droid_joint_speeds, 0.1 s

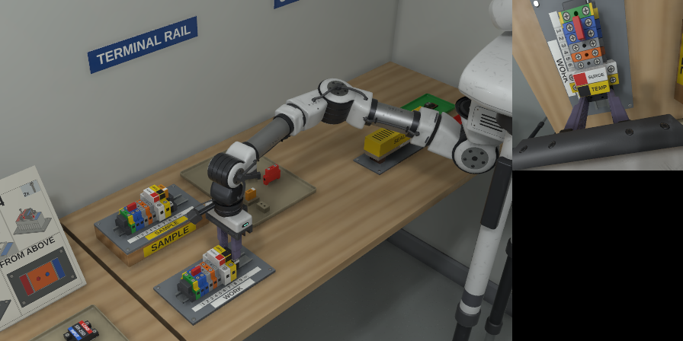R joints -22 104 -101 72 -72 84 8, 580 521 930, -1 0 -100, 99 -13 -1, 34. Torso joints 614. Base. Camera -218 1382 1975, 52 -63 -57, -77 -64 0

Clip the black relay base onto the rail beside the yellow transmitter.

[-0.02, -0.05, -0.03, -0.02, -0.03, -0.04, 0.00, 0.79, 0.000, 0.000, 0.000, 0.00]
